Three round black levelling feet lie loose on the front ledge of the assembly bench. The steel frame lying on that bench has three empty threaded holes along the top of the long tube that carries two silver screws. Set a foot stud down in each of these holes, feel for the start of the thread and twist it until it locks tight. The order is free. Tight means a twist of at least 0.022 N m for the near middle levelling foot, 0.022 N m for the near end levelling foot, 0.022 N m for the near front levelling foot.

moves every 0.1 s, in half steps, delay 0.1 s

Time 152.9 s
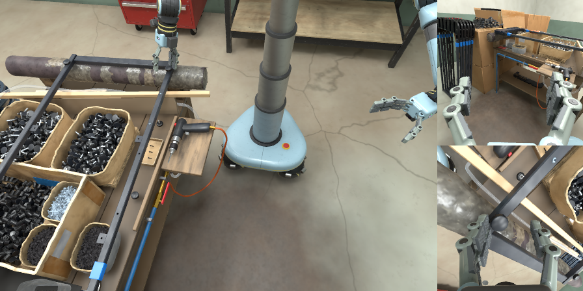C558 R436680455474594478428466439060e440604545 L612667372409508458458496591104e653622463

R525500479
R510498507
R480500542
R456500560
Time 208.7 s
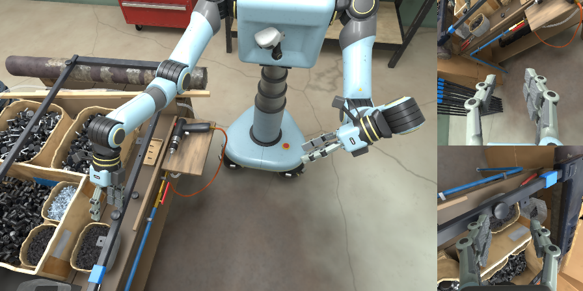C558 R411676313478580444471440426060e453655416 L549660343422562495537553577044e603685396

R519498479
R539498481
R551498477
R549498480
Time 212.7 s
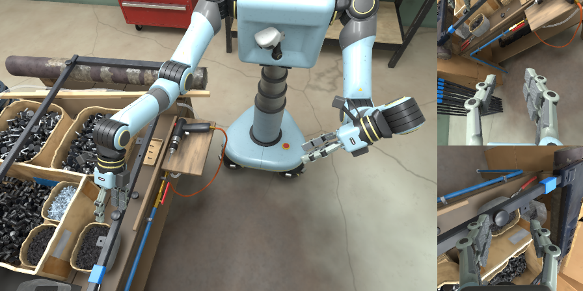C558 R412676313477580444470440426060e455655415 L549660343422562495537553577044e603685396

R515496481
R540498480
R550498478
R550498478
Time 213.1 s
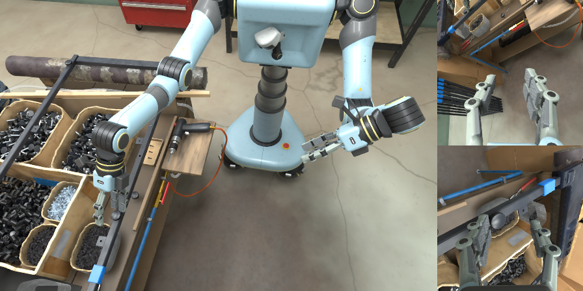C558 R416676310478580444471440426060e456650414 L549660343422562495537553577044e603685396

R532498494
R508498512
R464500530
R433500531
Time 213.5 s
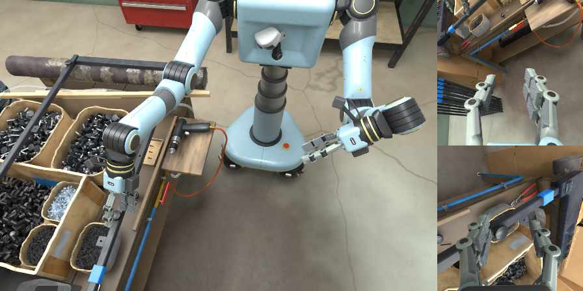C558 R420676310478580444471440426060e459653413 L549660343422562495537553577044e603685396

R443500515
R476498494
R516498482
R540498480
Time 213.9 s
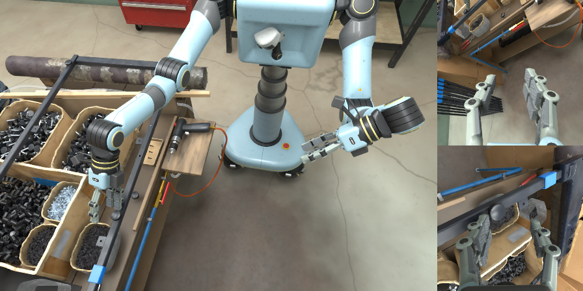C558 R412676311478580444471440426061e454650414 L549660343422562495537553577044e603685396

R550498478
R549498480
R532498494
R508498512
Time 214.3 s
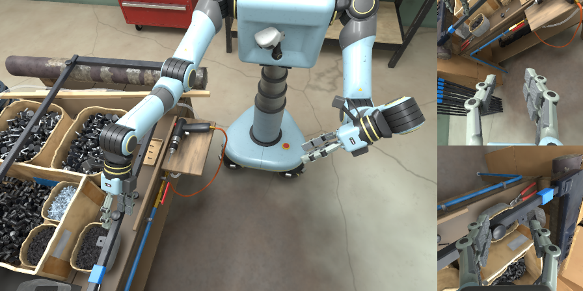C558 R420676308478580444471440426061e459650413 L549660343422562495537553577044e603685396

R464500530
R432500532
R443500515
R476500494
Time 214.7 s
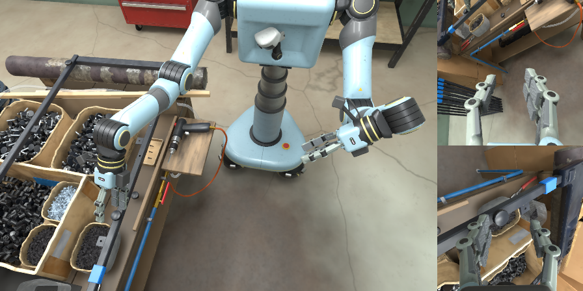C558 R412676313477580444470440426060e455655415 L549660343422562495537553577044e603685396

R516498482
R539496481
R550498478
R549498480
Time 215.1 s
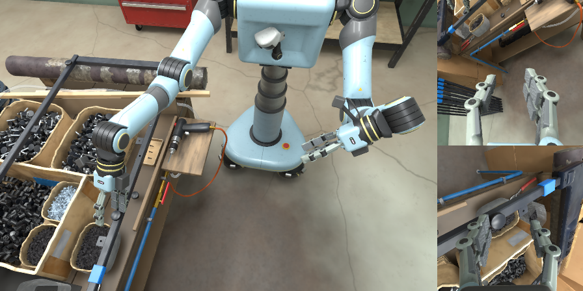C558 R416676310478580444471440426060e456650414 L549660343422562495537553577044e603685396

R532498494
R508498512
R464502530
R433500534
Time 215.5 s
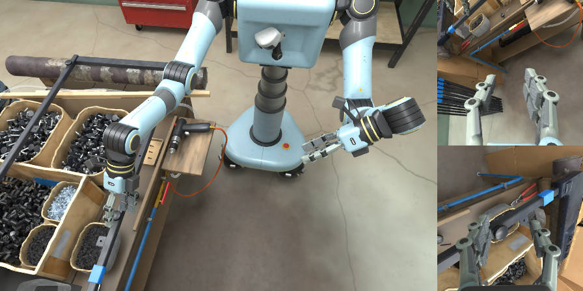C558 R420676310478580444471440426060e459653413 L549660343422562495537553577044e603685396

R446498523
R478498509
hold
hold
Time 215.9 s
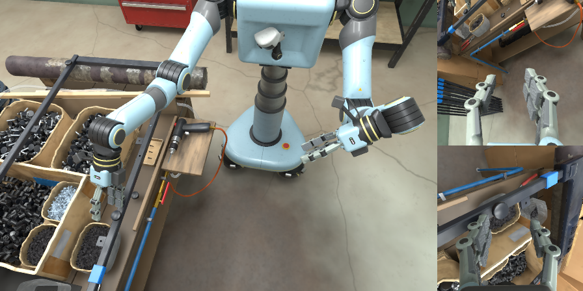C558 R412676313478580444471440426060e454655416 L549660343422562495537553577044e603685396

R495500493
R495500485
R516500480
R539498481
